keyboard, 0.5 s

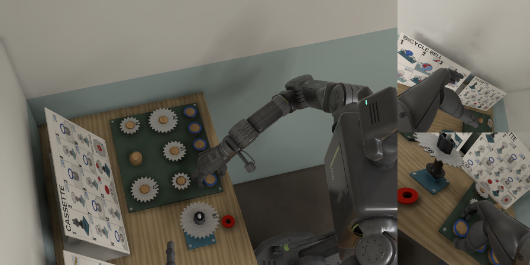R 62 1683 857, -1 100 -1, -93 -2 -36, 55, tips 15 12 124, 24 81 125, 6 81 125, -10 40 66, -21 39 60. L -93 1288 443, -35 34 87, 79 -39 47, 96, tips 15 12 123, 21 -106 124, 4 -106 125, -13 -107 122, -28 -104 102. Base. Camera 1703, 1 85 52, 100 -1 0

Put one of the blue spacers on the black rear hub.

R> x13 thumb 0 6 0 index 0 -7 0 middle 0 -7 0
